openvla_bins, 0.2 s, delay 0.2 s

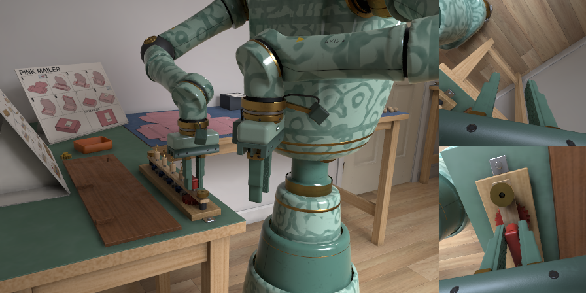R -61 85 936, -1 96 28, -89 12 -45, 17. L 65 71 659, -2 96 28, -36 26 -90, 35. Base. Camera 403, 1 -96 -28

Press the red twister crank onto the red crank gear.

128 123 127 128 128 128 1 128 128 128 128 128 128 81 128 128 128
